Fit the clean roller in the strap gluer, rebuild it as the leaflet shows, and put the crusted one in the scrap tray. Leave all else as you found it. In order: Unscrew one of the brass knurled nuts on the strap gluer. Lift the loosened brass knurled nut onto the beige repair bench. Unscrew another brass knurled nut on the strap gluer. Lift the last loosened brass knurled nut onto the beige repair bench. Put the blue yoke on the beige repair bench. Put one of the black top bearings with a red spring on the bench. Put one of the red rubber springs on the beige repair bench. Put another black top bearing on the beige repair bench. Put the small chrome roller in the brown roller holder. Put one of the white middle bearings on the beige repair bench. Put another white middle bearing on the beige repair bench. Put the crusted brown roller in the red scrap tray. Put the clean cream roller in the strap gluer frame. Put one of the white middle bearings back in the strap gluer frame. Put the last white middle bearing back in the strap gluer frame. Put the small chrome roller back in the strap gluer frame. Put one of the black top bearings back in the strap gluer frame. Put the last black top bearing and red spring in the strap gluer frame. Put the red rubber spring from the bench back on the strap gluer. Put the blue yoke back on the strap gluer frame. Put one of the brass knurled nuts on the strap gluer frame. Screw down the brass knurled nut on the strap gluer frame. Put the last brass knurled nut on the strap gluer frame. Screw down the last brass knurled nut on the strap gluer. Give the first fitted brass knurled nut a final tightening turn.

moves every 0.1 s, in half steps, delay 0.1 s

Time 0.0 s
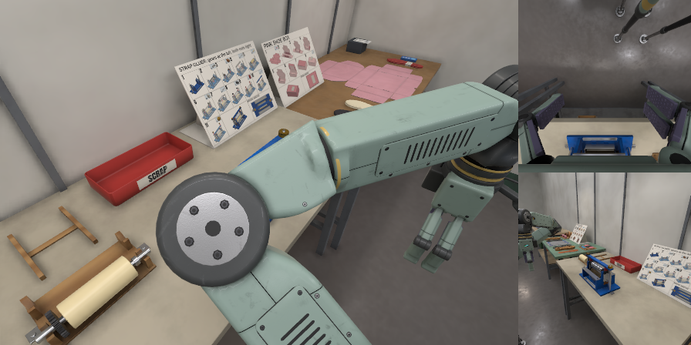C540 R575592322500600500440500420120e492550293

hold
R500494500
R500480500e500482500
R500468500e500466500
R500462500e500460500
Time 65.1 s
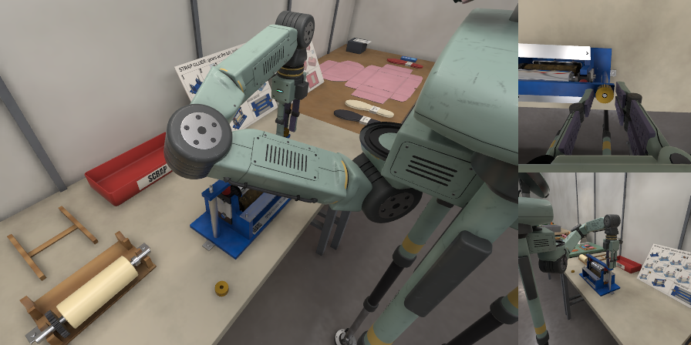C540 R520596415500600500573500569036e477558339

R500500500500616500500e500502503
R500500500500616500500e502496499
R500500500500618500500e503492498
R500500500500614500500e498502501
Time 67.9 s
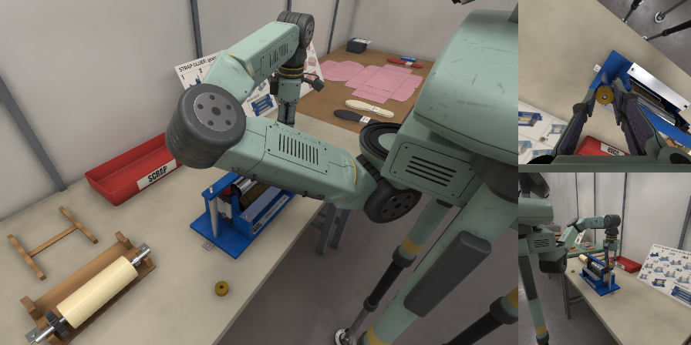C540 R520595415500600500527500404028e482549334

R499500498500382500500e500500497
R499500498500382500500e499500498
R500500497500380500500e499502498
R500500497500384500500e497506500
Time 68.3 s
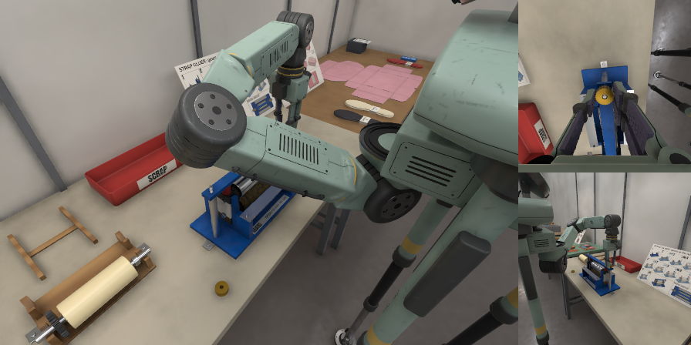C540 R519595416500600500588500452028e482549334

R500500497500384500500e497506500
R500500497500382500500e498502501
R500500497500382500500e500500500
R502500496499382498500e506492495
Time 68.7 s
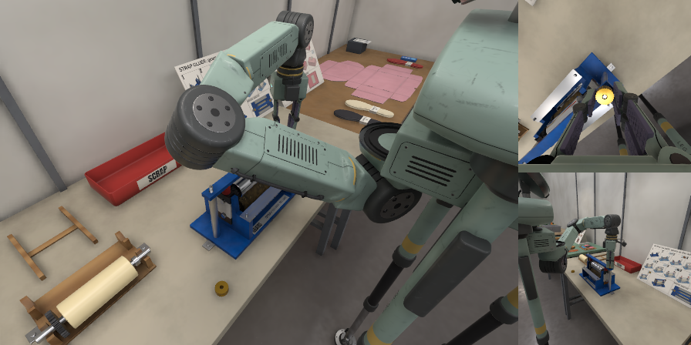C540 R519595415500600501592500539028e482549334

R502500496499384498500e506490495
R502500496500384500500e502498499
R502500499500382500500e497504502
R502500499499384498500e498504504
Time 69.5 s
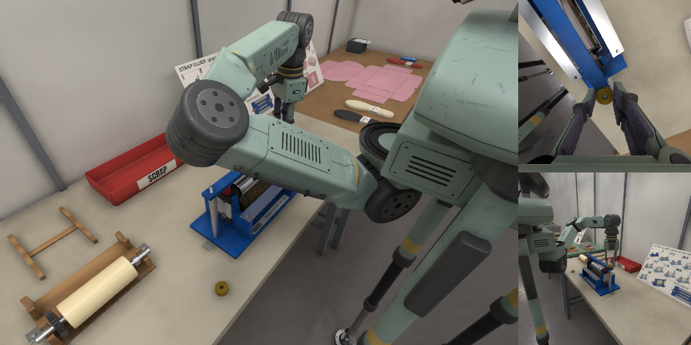C540 R519595415500600500448499586028e483547333

hold
hold
R503474500500504500500
R510452503500512500500
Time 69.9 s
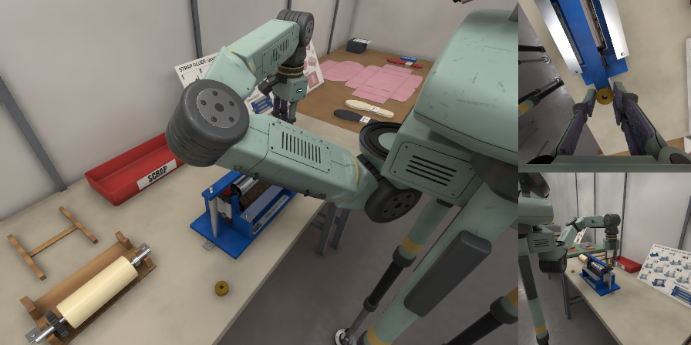C540 R519594415500600500445500584028e483546333

R532456514500532500500
R554480523500552500500e490504561
R566526529500570500500e482524580
R571568530500582500500e476544589
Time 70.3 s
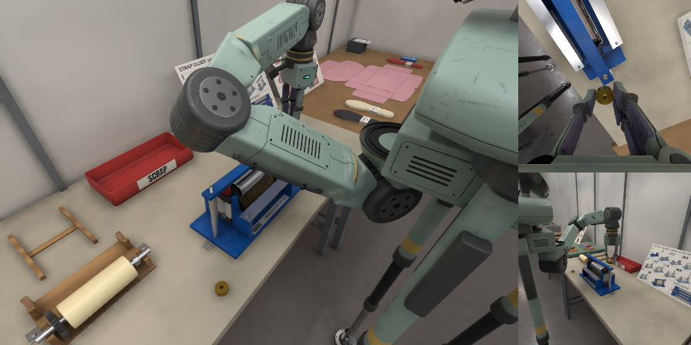C540 R528588419500600501473499596028e482547345

R563596526499582498500e475558585
R554614523499582498500e475572578
R542622517502578499500e479580567
R537622513502574499500e484578556
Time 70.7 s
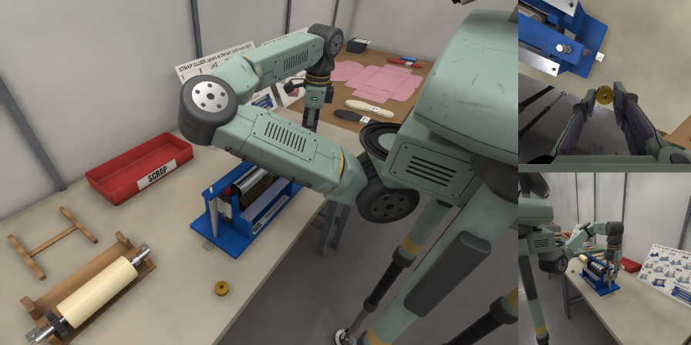C540 R541610424500600499534501594028e477561363

R528610512502562499500e489570543
R520598508502548499500
R510574503502528499500
R503552500503512500500
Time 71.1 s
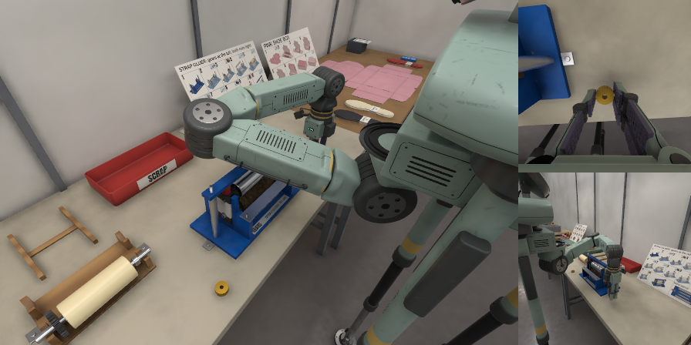C540 R547635426500600499571500570028e475574371

R500528500
hold
hold
R498500501
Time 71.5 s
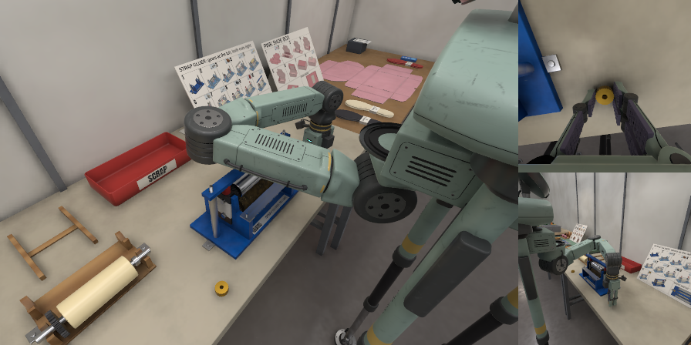C540 R547639426500600500572500569028e475576371

hold
hold
R500500500500500500518
hold
hold
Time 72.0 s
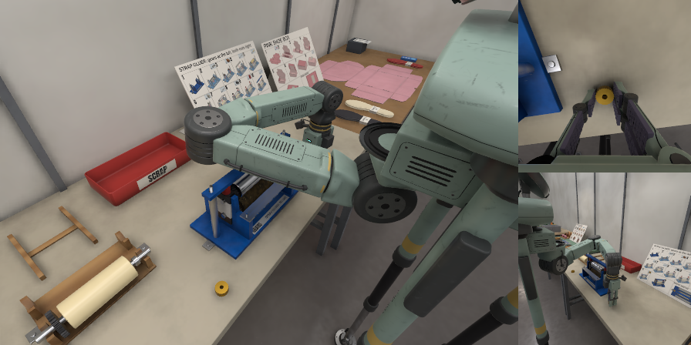C540 R547639426500600500572500569032e475576371

hold
hold
hold
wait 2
R499476498500502500494
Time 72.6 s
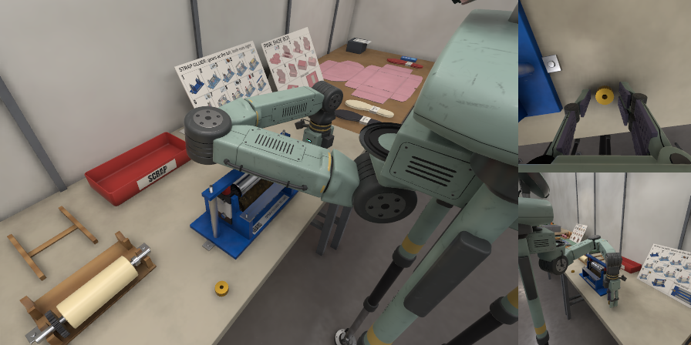C540 R547639426500600500572500569046e475576371

R496446495500506500500
R486420478500518500500e497476468
R475404459499532498500e493482446
R462402441499542498500e493476419
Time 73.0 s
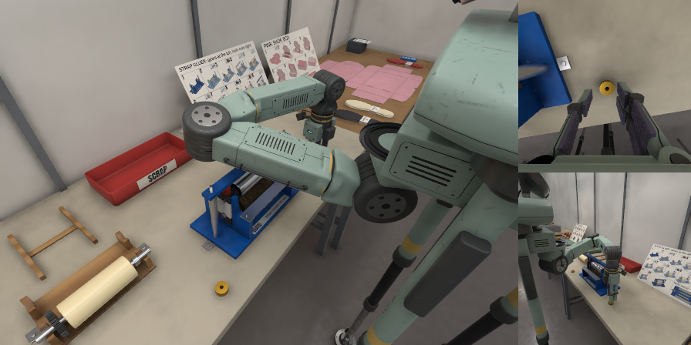C540 R545625423500600501579500562040e474571364

R454408430498548501500e497462394
R448412424498554501500e507456376
R440416425497560500500e519460373
R432420431497564500500e530462372
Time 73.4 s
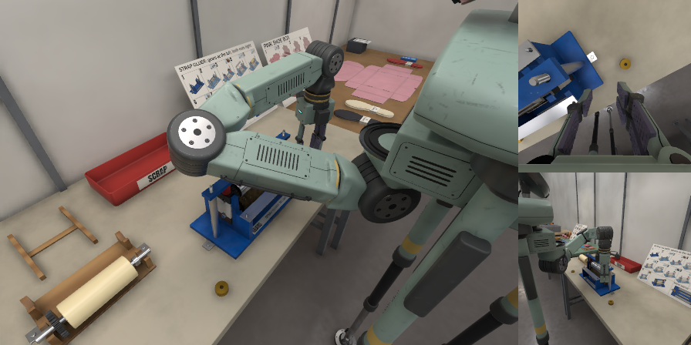C540 R534604408500600501596500527040e476563338

R424424436498568501500e538470379
R408432438498570501500e545478386
R398448445497570500500e545486398
R396478452497564500500e541498413
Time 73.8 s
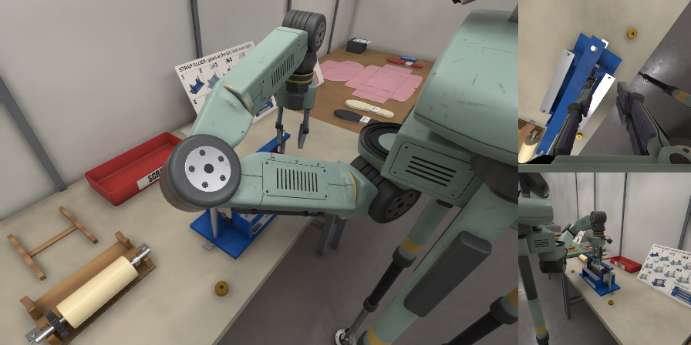C540 R516589394500600501597500477040e485559312

R405506460498556501500e536504430
R433532472500542503500e533500447
R464550484500526503500e532490459
R485552493498512501500e527484473
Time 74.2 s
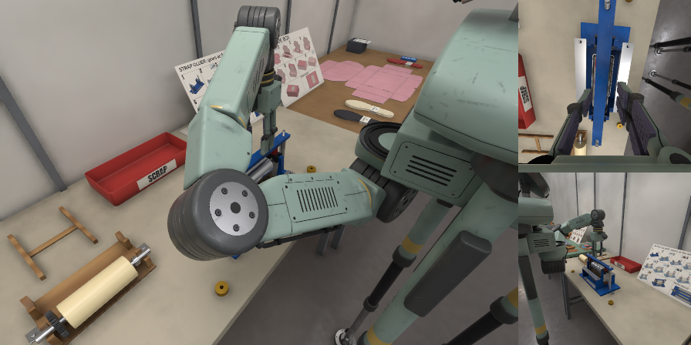C540 R499592386501600501582500443040e492559300

R496542498e514494482
R500524500
R497510500501500502475
hold
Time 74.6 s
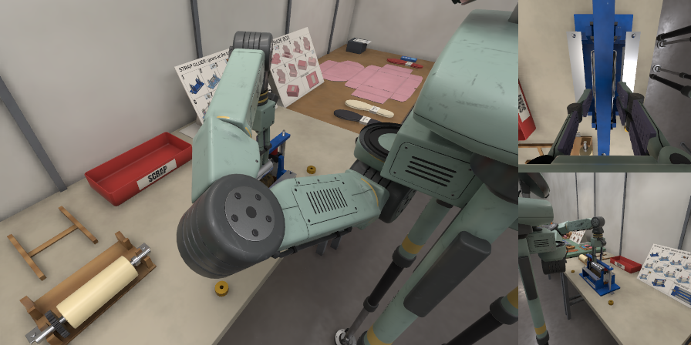C540 R498599386500600500581500441040e494559298

R500500500
hold
hold
hold
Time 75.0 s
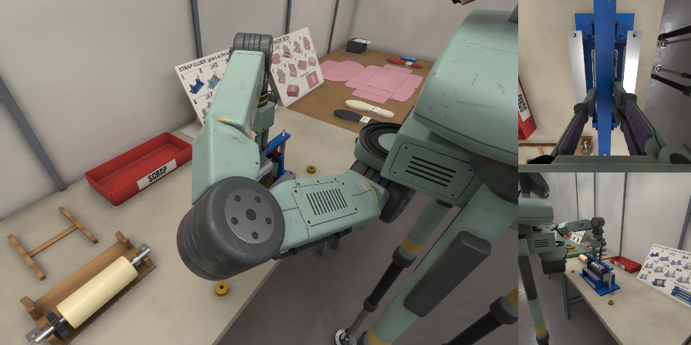C540 R498599386500600500580500441026e494559298

hold
hold
hold
hold
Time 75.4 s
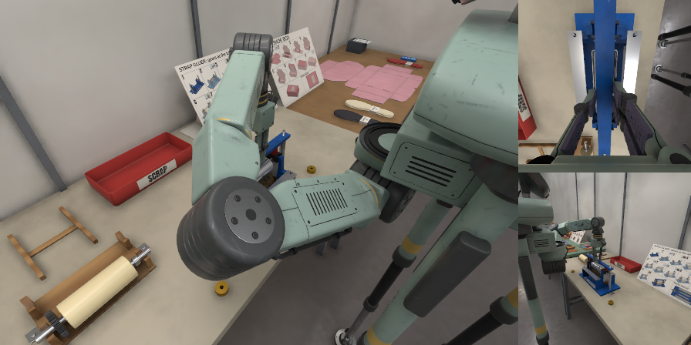C540 R498599386500600500580500441026e494559298

R502476499
R501450502
R504432512
R511430529
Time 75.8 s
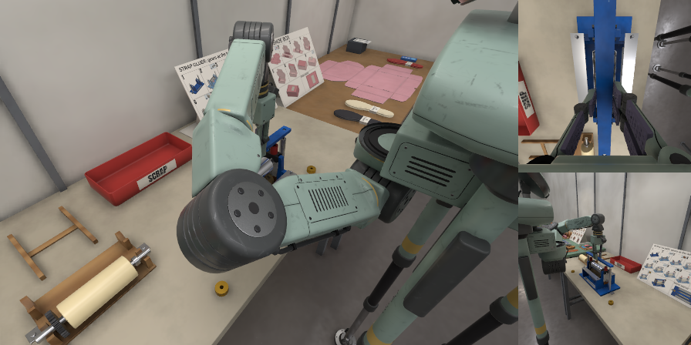C540 R499589388500600500580500441026e494555300

R520450562
R530478592
R538506611e456478613
R542526613e444512627
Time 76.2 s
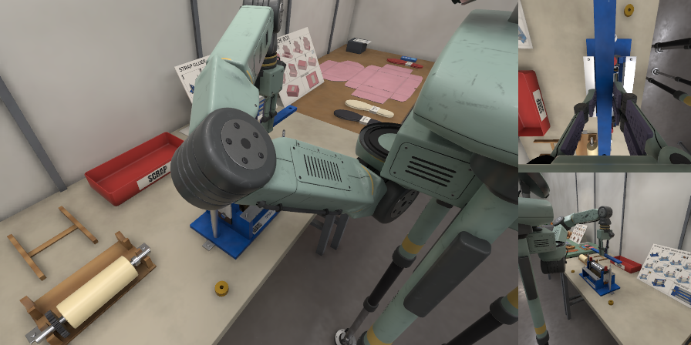C540 R506587408500600499581500441026e488546319

R544540609e453522626
R546548608e466518621
R546554605e472532624
R546558600e484532618
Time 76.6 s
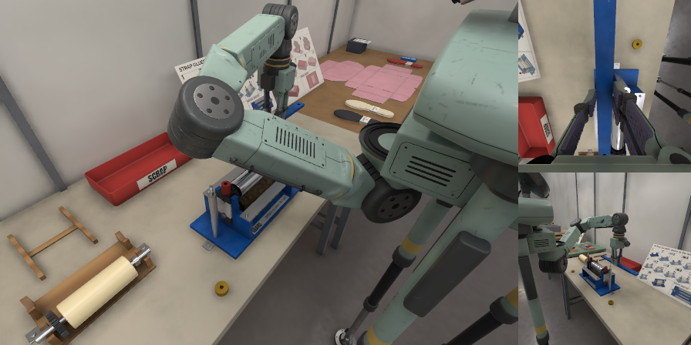C540 R514596429500600499581500441026e480551347

R549562598e499520612
R551560594e509516607
R554562594
R553566593
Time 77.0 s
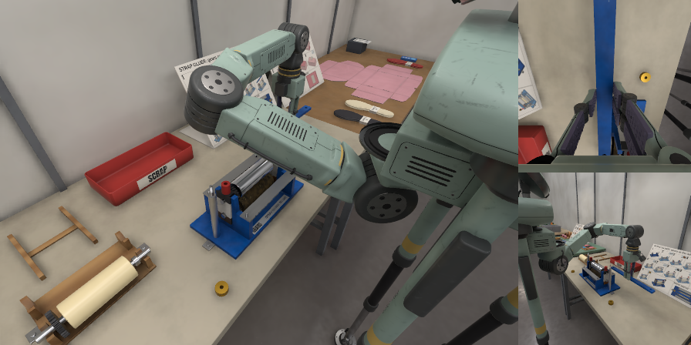C540 R525611450500600499581500441026e481555372

R553570590
R554574584
R545576566
R531574546
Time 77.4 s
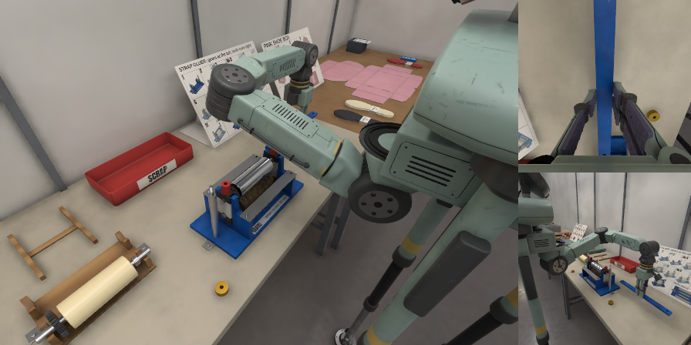C540 R537630469500600499581500441026e487562393

R516562525
R507548510
R500524500
hold
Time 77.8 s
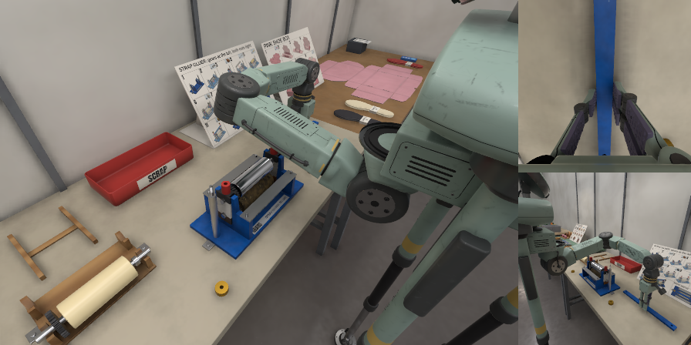C540 R539639472500600500580500441026e488568397

R499498498
hold
R500496500
hold
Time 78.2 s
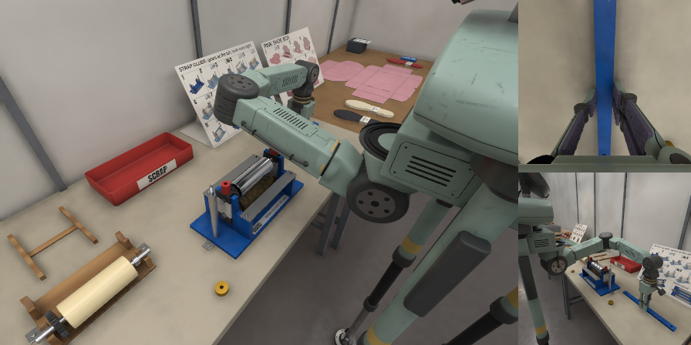C540 R539639472500600500580500441026e488568397

hold
hold
R500500500500500500518
hold
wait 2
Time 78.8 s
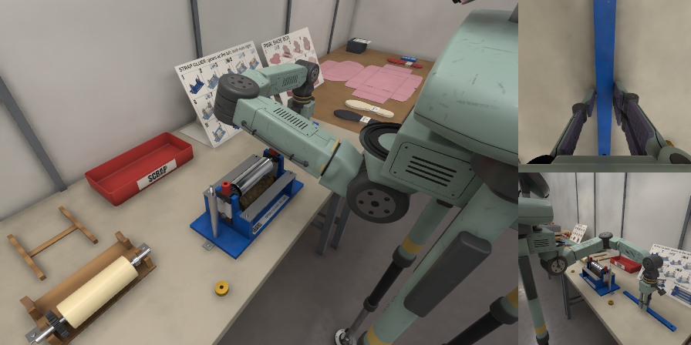C540 R539639472500600500580500441037e488568397

hold
hold
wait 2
R499474498500496500487
R496444491500492500500
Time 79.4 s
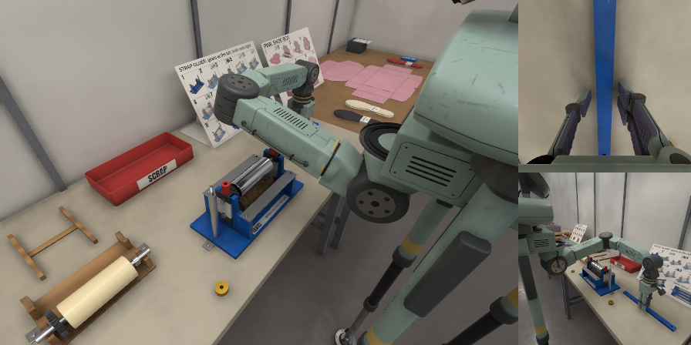C540 R539638472500600500581500441044e488567397

R487420468500478500500
R476408443500464500500e484452440
R466408423500456500500e471472422
R461414409497450500500e469476409
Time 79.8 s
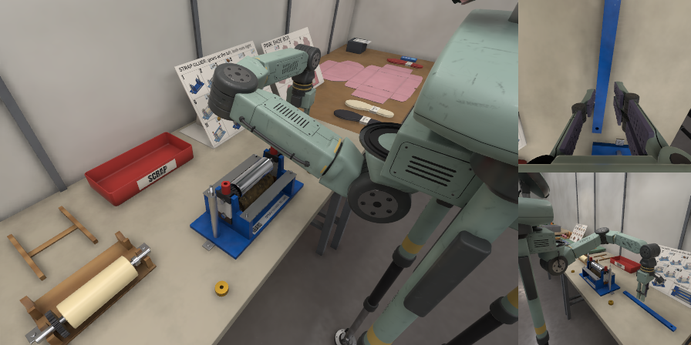C540 R535620463500600501591501458031e484558384

R457420403497444500500e473476401
R457424400497440500500e476486399
R459426399497436500500e486480396
R460430401497432500500
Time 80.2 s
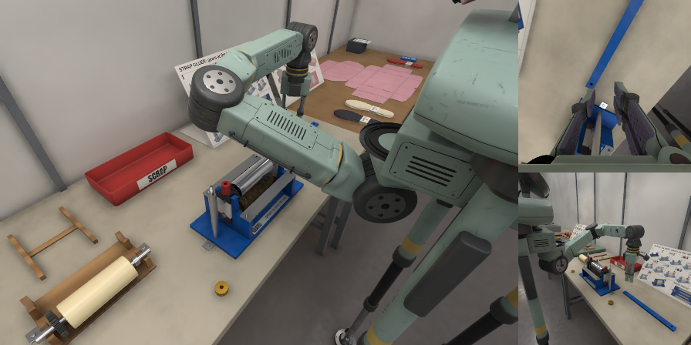C540 R525601439500600501600500506031e479554361

R458434395497424500500
R459446389497420500500
R462474394497420500500
R468504405497426500500e527494384
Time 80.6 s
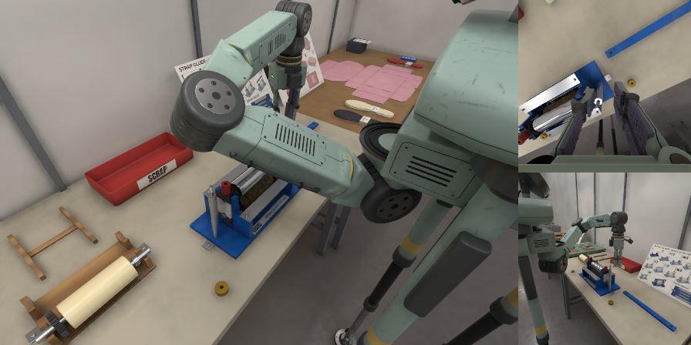C540 R517590418500600501584500555031e484546332

R479532436497446500500e502530432
R487550465499466498500e488546467
R496556488499486498500e487534489
R499556496e492522496
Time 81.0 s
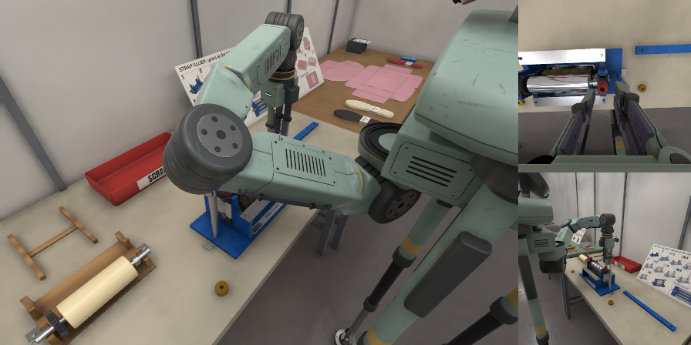C540 R513599406500600501559499580031e483553322

R500548500e493518500
R500542500
R500526500
R500510500500500500485
